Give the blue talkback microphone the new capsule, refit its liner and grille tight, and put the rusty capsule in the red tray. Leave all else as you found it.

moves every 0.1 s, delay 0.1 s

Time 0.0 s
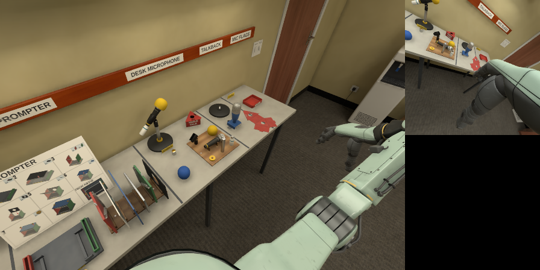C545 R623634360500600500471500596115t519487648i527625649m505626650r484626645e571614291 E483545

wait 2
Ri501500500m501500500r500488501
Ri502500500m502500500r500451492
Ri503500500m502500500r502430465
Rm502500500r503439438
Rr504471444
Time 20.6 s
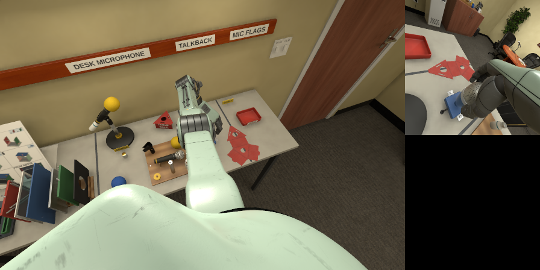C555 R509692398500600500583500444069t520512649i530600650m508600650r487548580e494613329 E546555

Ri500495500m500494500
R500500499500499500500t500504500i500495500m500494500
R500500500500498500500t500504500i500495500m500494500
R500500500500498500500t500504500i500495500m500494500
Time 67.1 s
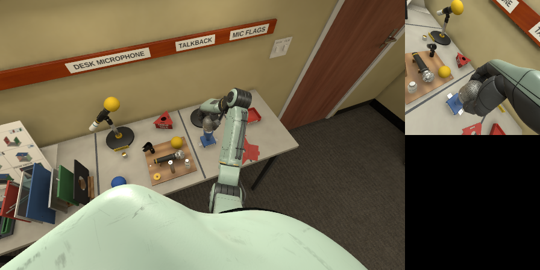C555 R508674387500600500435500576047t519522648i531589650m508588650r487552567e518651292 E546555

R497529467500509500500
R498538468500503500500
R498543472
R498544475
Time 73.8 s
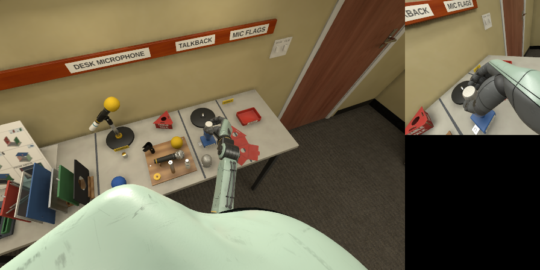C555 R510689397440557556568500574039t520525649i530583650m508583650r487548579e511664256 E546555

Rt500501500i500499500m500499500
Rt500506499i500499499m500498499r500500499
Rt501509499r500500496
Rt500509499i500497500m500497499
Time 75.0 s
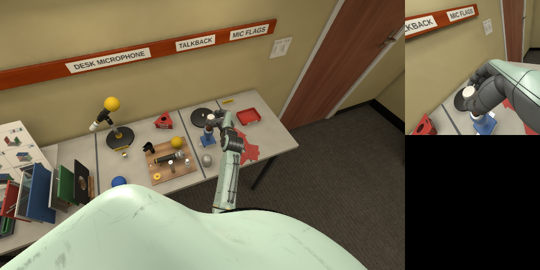C555 R515677402440558555568500574035t519526649i531581650m508581650r487550571e514662266 E546555

R525533526500500499500t501507499r500501499
R522540521
R518542517
R515543514499501499500
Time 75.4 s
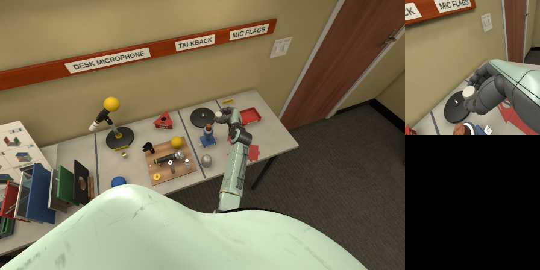C555 R525691413440558554567500574035t520526649i531581650m508581650r487551569e518658276 E546555

R513541513
R511538511
R508533508
R505529504
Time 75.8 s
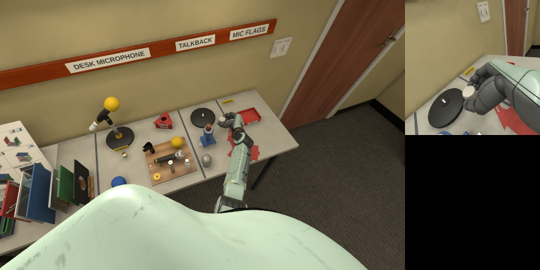C555 R531708418440559554567500574035t520526649i531581650m508581650r487551569e522654285 E546555

R503525502
R502521500
R501515500
R500510500
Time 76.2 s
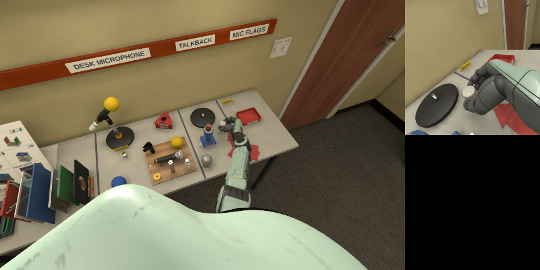C555 R532718419440559554568500574035t520526649i531581650m508581650r487551569e524651290 E546555

R500506500
hold
hold
Rt500505499i499497499m500497499
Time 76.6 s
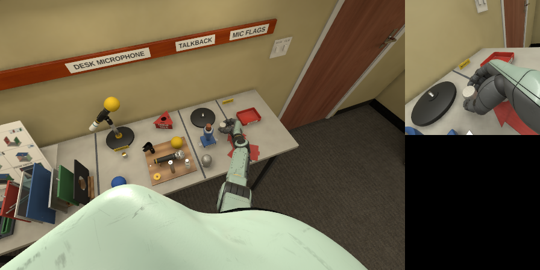C555 R532720420441559555568500574035t520526649i531581650m508581650r487551569e524650292 E546555

R500501500500499499500t500502500i500499500m500499500
Rt500499500i500501500m500501500
R500501500499499500500
Rt500499500i500501500m500501500
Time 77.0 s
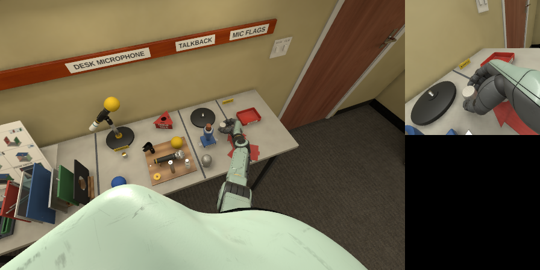C555 R532721419440560553567500574038t520525649i531582650m508582650r487551569e525650292 E546555

R500498501t500499500i500501500m500501500
R500493501t500497500i500503500m500503500
R500486500t500495500i500508500m500508500r500499503
R499479500500499499500t499496500r500499506
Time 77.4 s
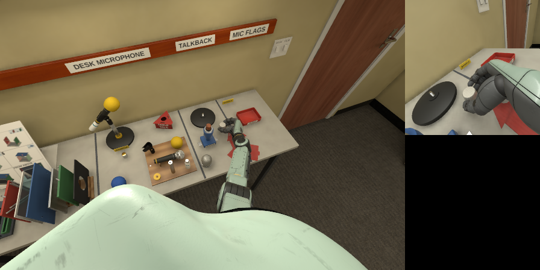C555 R532719420440560553567500575042t520523649i531584650m508584650r487551569e524650291 E546555

R499476500498499498500t499499500r500498508
R498475500497500497500t500502500r500499506
R498477499496500495500t500502500r500499504
R498477499495500494500r500500503
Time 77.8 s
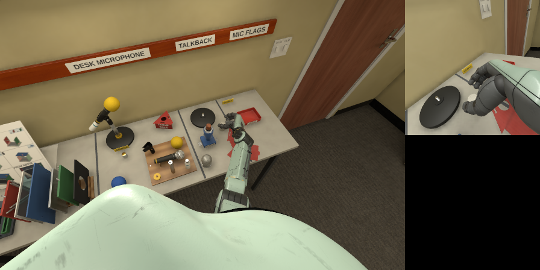C555 R532709419443564551566500575050t520522649i531590650m508590650r487549577e522653287 E546555

R498477499494500493500
R495474498492500491500
R491469496490500489500
R489466494488500487500
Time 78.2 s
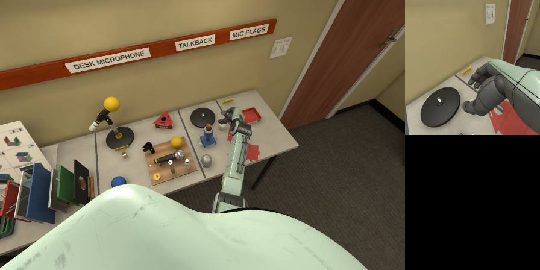C555 R530696418453578542567500574049t520522649i531590650m508590650r487549580e519654285 E546555

R483466489486500484500
R476467483484500482500
R471474478483500481500
R468483475483500482500
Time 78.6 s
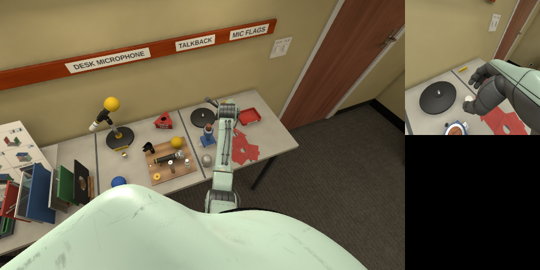C555 R521683410477595522568499573049t520522649i531590650m508590650r487549580e511653289 E546555

R468490475485499485500
R471494477487499488500
R478504483490499491500
R486515489492499493500
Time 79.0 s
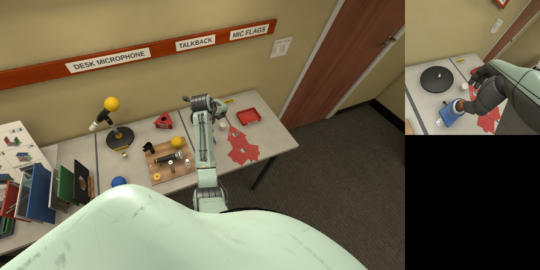C555 R511680399496600505568499573049t520522649i531590650m508590650r487549580e504652290 E546555

R492520494495499495500
R497519498
R499515500499500500500
R500509500
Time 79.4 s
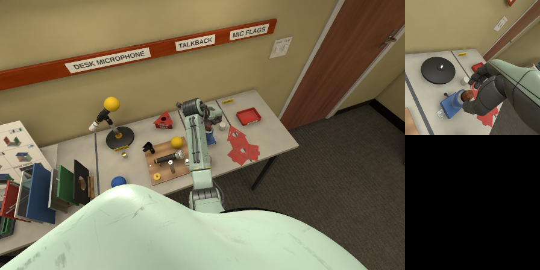C555 R509689397500600500568500573049t520522649i531590650m508590650r487549580e502653289 E546555

R500505500
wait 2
Rt500501500i500498500m500498500
Rt500505500i500494500m500495500
Ri500493500m500494500
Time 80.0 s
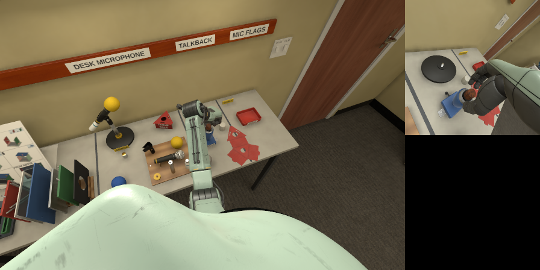C555 R509690397500600500568500573048t520523649i531589650m508589650r487549580e502653289 E546555

R500500500t500505500i500493500m500494500
Rt500505500i499493500m500494500
Ri500493500m500494500
Rt500505500i500493500m500494500
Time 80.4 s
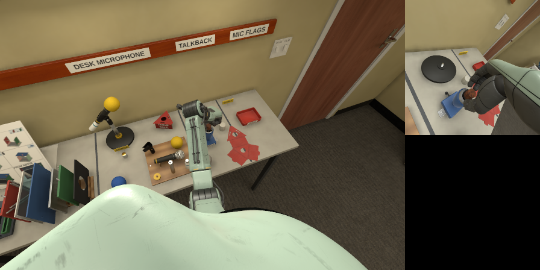C555 R509690397500600500568500573035t520528649i531581650m508582650r487549580e502653289 E546555

Rt500505500i500493500m500494500
Rt500505500i500493500m500494500
Rt500505499i500493499m500494499
Rt500500499m500494499
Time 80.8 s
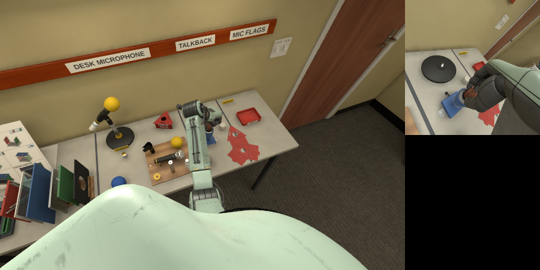C555 R509690397500600500568500573021t520533649i531572651m508574650r487549580e502653289 E546555

Ri499498499m500494499
Rt500512497i498493498m500496498r500500499
Rt502528492i497487495m499490495r500500497
Rt504537487i497483493m499486492r500500496
